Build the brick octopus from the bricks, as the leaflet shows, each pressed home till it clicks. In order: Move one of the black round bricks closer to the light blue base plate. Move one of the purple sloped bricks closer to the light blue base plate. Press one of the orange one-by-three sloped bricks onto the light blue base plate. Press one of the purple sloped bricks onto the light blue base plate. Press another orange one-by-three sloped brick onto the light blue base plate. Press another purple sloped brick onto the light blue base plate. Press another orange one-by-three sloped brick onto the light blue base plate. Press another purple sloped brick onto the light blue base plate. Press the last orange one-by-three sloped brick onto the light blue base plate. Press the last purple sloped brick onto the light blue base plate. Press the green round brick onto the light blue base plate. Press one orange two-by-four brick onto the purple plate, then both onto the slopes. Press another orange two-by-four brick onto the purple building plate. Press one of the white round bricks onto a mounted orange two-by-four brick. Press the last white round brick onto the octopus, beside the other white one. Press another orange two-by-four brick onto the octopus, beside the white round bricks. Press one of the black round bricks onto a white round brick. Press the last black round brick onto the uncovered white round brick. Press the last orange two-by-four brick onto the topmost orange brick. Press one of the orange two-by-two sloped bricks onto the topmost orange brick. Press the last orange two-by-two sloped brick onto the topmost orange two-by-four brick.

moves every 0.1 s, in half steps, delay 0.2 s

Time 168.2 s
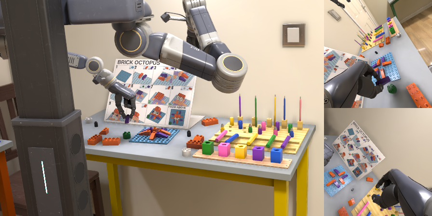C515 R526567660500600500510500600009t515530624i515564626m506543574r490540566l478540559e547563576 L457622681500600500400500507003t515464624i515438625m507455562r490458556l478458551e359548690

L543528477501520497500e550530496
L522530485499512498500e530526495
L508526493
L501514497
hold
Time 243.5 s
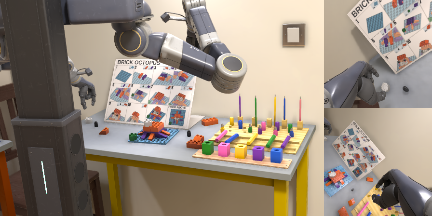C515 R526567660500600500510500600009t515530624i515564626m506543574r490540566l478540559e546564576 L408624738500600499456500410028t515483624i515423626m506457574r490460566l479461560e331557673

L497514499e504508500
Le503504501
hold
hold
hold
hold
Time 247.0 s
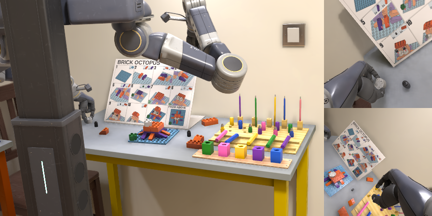C515 R526567660500600500510500600009t515530624i515564626m506543574r490540566l478540559e546564576 L406640741500600500455500411015t515475624i515434625m506457570r490460562l479461555e334565671

hold
L499492498t502483496m500500497r500499497l500499498
L499486498
L497478499e496482506
L499470498m500499498r499499499l500499499
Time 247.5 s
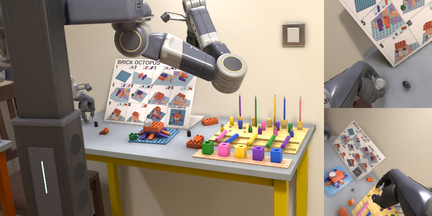C515 R526567660500600500510500600009t515530624i515564626m506543574r490540566l478540559e546564576 L406639740500600500455500411015t515475624i515434625m506456566r491460558l479460553e334565671

L499466498
L501464497
L507456491500502500500r500498499
L520452479500504500500
L541456463500508500500e505478513
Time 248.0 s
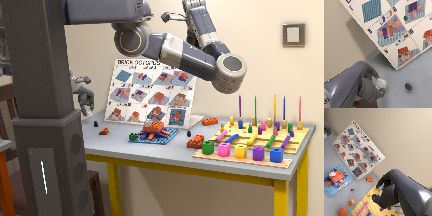C515 R526567660500600500510500600009t515530624i515564626m506543574r490540566l478540559e546564576 L406630740500600500455500411015t515475624i515434625m506455563r490458556l478459551e332561672

L563462446500514500500
L576470436500516500500
L581478432500516500500e533502524
L580484430500516500500e538500526
L578488429500518500500e544504526
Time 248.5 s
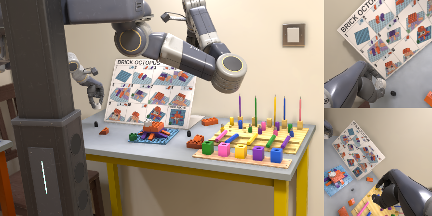C515 R526567660500600500510500600009t515530624i515564626m506543574r490540566l478540559e546563576 L422620727500600500445500416015t515475624i515434625m506455563r490457556l478459551e334557675

L580488428498518501500e549506526
L580488430498518501500e556506528
L580488430499520498500e560504526
L580486430499520498500e563502525
L578486431500518500500e571502522
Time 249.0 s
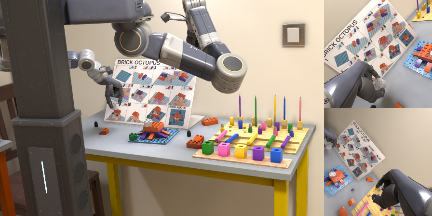C515 R526567660500600500510500600009t515530624i515564626m506543574r490540566l478540559e546563576 L442617710499600500433499425015t515475624i515434625m506455563r490457556l478459551e346558683

L578488431502518499500e576500520
L578488431501518497500e577502515
L578488431499516498500e582502511
L578494431500516500500e588504505
L577500432500516500500e585504499
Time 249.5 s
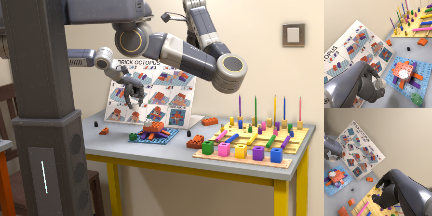C515 R526567660500600500510500600009t515530624i515564626m506543574r490540566l478540559e546564576 L468613690500600500420500440015t515475624i515434625m506455563r490457556l478459551e366558689

L565510441499514498500e572506493
L547520456499510498500
L527526475
L512526487500502500500
L502516495
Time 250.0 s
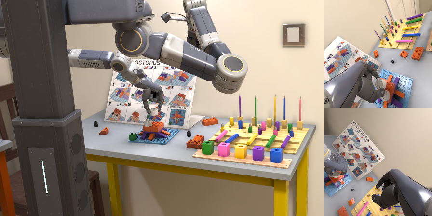C515 R526567660500600500510500600009t515530624i515564626m506543574r490540566l478540559e546563576 L486616675500600500413500450015t515475624i515434625m506455563r490457556l478459551e387560688

hold
hold
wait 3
L496498500
hold
hold
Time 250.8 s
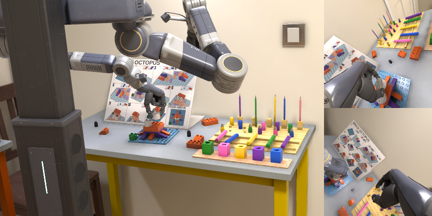C515 R526567660500600500510500600009t515530624i515564626m506543574r490540566l478540559e546563576 L487619674500600500413500450015t515475624i515434625m506455563r490457556l478459551e389562687

L497500499
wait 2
L497506499
L496512500
L496514500
L498512501
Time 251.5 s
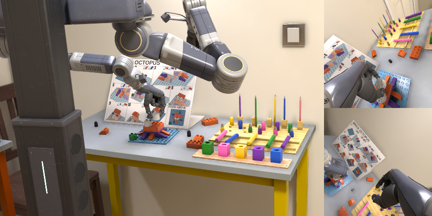C515 R526567660500600500510500600009t515530624i515564626m506543574r490540566l478540559e546563576 L486620674500600500413500450015t515475624i515434625m506455563r490457556l478459551e388562687

L497514499
L497516497502500499500
L496514500e500502500
L494510500
L494506502
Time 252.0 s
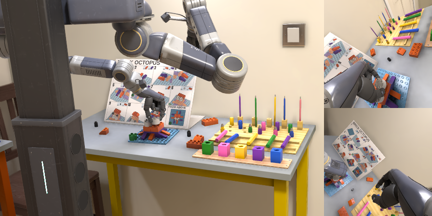C515 R526567660500600500510500600009t515530624i515564626m506543574r490540566l478540559e546563576 L486624674500600500413500450015t515475624i515434625m506455563r490457556l478459551e388565686

hold
L498500501500496500500
L500500500500494500500
L499500498500500500500
L499500496500506500500
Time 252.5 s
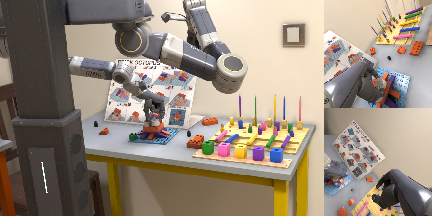C515 R526567660500600500510500600009t515530624i515564626m506543574r490540566l478540559e547563576 L486626675500600500414500449015t515475624i515434625m506455563r490457556l478459551e388565686

L497500497500508500500
L494500496
L494500496500498500500
L494500500500492500500
L496500501500492500500
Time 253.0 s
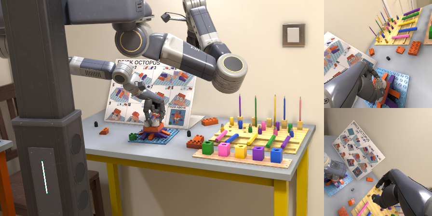C515 R526567660500600500510500600009t515530624i515564626m506543574r490540566l478540559e547563576 L485626674500600500412500452015t515475624i515434625m506455563r490457556l478459551e387565686

L499500503500498500500
L501500502499506498500
L503500501499510498500t503483495i502516495m500499500
L501500497500504500500
L500502496500498500500
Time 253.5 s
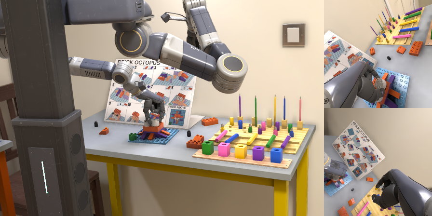C515 R526567660500600500510500600009t515530624i515564626m506543574r490540566l478540559e547563576 L485626675500600500413500451015t515475624i515434625m506455563r490457556l478459551e387566686

L497502493500492500500
L495500493502490499500
L495502498502498499500
L496502501500504500500
L496502501500504500500
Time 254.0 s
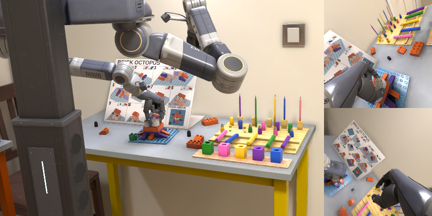C515 R526567660500600500510500600009t515530624i515564626m506543574r490540566l478540559e547563576 L486626674500600500415500448016t515475624i515434625m506455563r490457556l478459551e388566686

hold
hold
L498502501t502473492i505525491r500500501
Lt504463485i507535484
L497508499i505536483e503496501
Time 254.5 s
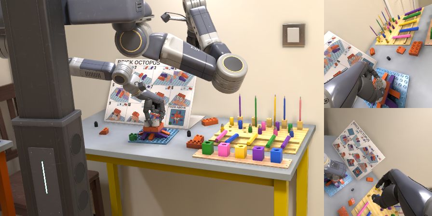C515 R526567660500600500510500600009t515530624i515564626m506543574r490540566l478540559e547563576 L485626674501600500413501450016t516475624i515434625m506455563r490457556l478459551e387566686

L497514499t503463484i504536482r500500499
L496518500
L497520499
L497524499
L496528500
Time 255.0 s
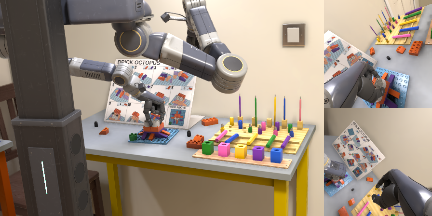C515 R526567660500600500510500600009t515530624i515564626m506543574r490540566l478540559e546563576 L485627674501600501413501450014t516474624i516435625m506455563r490457556l478459551e387566686

L496528500499500503500
hold
hold
L496516500
L496506500t502471490i504528488
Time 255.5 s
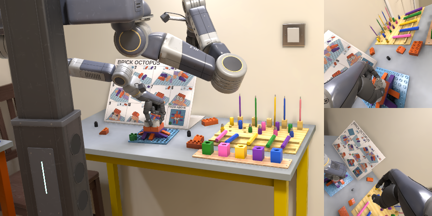C515 R525567659500600500509500600009t515530624i515564626m506543574r490540566l478540559e546564577 L486628674501600500413501450015t516475623i516435625m506455563r490457556l478459551e387566686

L496504500t501490498i501510497
Lt500501500i500499500
Lt499502500i499498500
Lt500503500i500497500
Lt500503500i500497500
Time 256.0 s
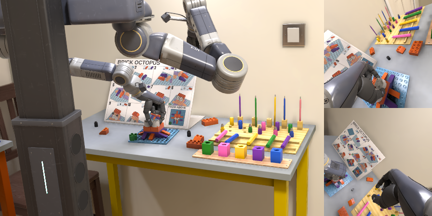C515 R526567660500600500510500600009t515530624i515564626m506543574r490540566l478540559e547564577 L486627674500600500413500450017t516476624i516434625m506455563r490457556l478459551e387566686

Lt500503500
Li500498500
hold
L499494498
L499488498i500499500m500501505r500502504l500500503
L497480499t499499500i499498500m500502507r500501503l500501503
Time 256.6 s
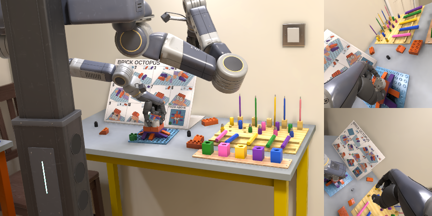C515 R526567660500600500510500600009t515530624i515564626m506543574r490540566l478540559e547563576 L485628675500600500413500450023t516480624i516429625m506455563r490457556l478459551e387566686

L497474499m500502507r500502507l501502506
L497468499m500500506r500500504l500501504e503480507
L497466499t500500501m500500504r500500504l500500503
L497474499m500500503r500500502l500500502
L499478498500502500500r500500502
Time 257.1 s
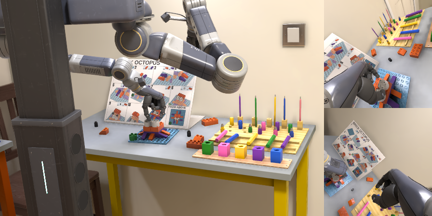C515 R526567660500600500510500600009t515530624i515564626m506543574r490540566l478540559e546563576 L485622674500600500413500450022t515480624i515428625m506457571r490459562l479461557e387563687

L505474492500506500500
L515470483500512500500t500504500i500495501r500501501l500500501
L527480475500520500500t500513500i500487501
L536492467500528500500t500518500i500482500r500501501e532482500
L539502463500532500500
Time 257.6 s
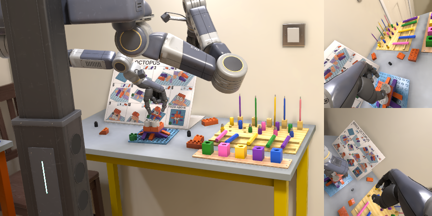C515 R526567660500600500510500600009t515530624i515564626m506543574r490540566l478540559e546563576 L487615673500600500411500454024t515480625i515426625m506457574r490459565l478461559e389560688

L539506463499534498500
L538508464499534498500
L536510467499532498500
L536510467499532498500
L536510465500534500500e539498485
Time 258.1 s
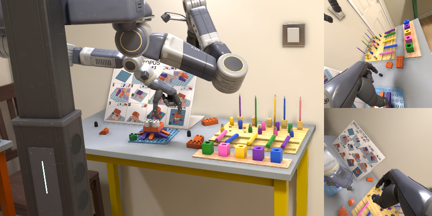C515 R526567660500600500510500600009t515530624i515564626m506543574r490540566l478540559e547563576 L499616663500600500401500486051t515498625i515408625m506457574r490460566l478461559e398557687

L534510465502534499500e541496484
L535510467501534497500e540502480
L536510467499534498500e542508475
L538510464500532500500
L539514461500532500500
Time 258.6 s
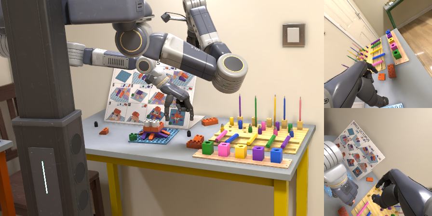C515 R526567660500600500510500600009t515530624i515564626m506543574r490540566l478540559e547563576 L510619654500600500402500518051t515499625i515408625m506457574r490460566l478461559e409557682

L538518464500532500500
L533522470502528499500
L527526475501522497500
L515528483499514498500
L505524492500508500500
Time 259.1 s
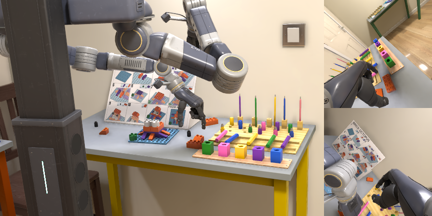C515 R526567660500600500510500600009t515530624i515564626m506543574r490540566l478540559e547563576 L521625644499600500411500545051t515499625i515408625m506457574r490460566l478461559e422561672

L499514496
hold
L497498499
hold
L497500499
L497512497
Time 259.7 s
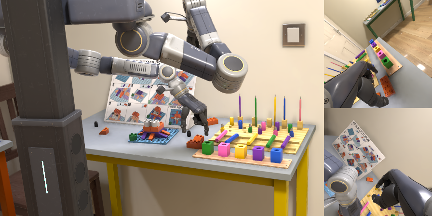C515 R526567660500600500510500600009t515530624i515564626m506543574r490540566l478540559e547563577 L523629643500600500413500550051t515499625i515408625m506457574r490460566l478461559e426564667

L497524497501502497500
L497530497
L495530498500500500500
L495528498
L497524499e506504489
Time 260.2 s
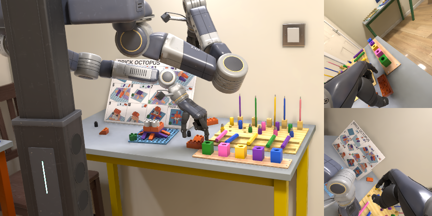C515 R526567660500600500510500600009t515530624i515564626m506543574r490540566l478540559e547563576 L523635643500600500414500551051t515499625i515408625m506457574r490460566l478461559e426567666

L499518498
L497510499
L497504499
hold
hold
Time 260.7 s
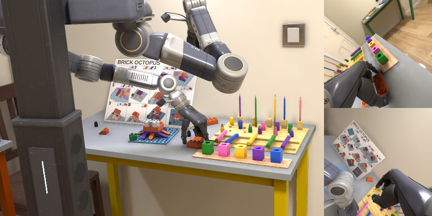C515 R526567660500600500510500600009t515530624i515564626m506543574r490540566l478540559e546563576 L523640642500600500414500551051t515499625i515408625m506457574r490460566l478461559e427569663

Lt500497500i500504500
Lt500496500i500505500
Li500505500
Lt500496500i500505500
Lt500496500i500505500
Li500505500
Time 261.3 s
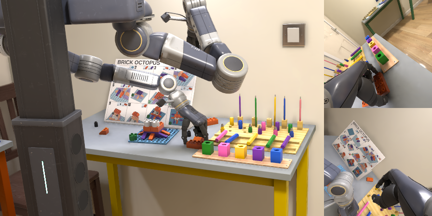C515 R526567660500600500510500600009t515530624i515564626m506543574r490540566l478540559e546563576 L523640643500600500414500551045t515495625i515413625m506457574r490460566l478461559e427569663

Lt500501500i500501500
Lt500495500i500506500m500500499
Lt501488499i501512499m500500497r500500497l501500498
Lt501482499i501517498
Lm500500497r500500497l501499497
Lt501481499i501518498m500500497r500500497
Lt501481498m500500497l500500498
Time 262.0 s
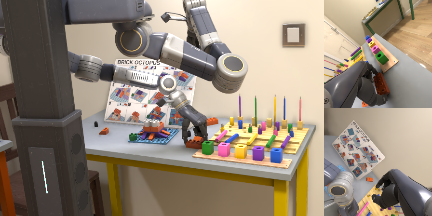C515 R526567660500600500510500600009t515530624i515564626m506543574r490540566l478540559e546563576 L523640643500600500414500551039t515492624i515418625m506457572r490460564l479461558e427569663

Lm500500497r500500497l500500498
hold
Lm500500497r500500497l500499498
L497492499
L497484499i502519498m500500497r499499498l500499498
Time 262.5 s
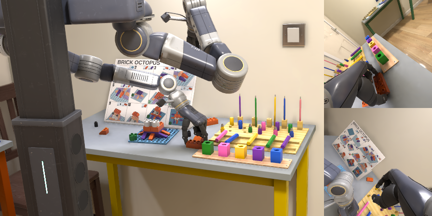C515 R526567660500600500510500600009t515530624i515564626m506543574r490540566l478540559e546563576 L523640643500600500414500551039t515491624i515418625m506457567r491460560l479460554e427569663

L496476500
L497470499
L497466499m500499499r500499499l500500499
L496462500
L490456506
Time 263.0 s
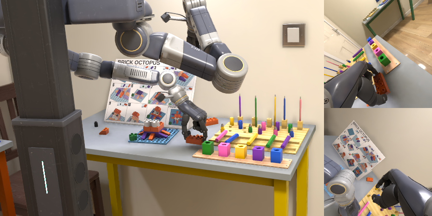C515 R526567660500600500510500600009t515530624i515564626m506543574r490540566l478540559e546563576 L523635643500600500414500551039t515491624i515418625m506457564r490459557l478459552e426567665

L481454516500498500500m500499500r500498499
L461458539500494500500e460480546
L441462559500492500500e443480557
L431468572500492500500
L430474574500492500500
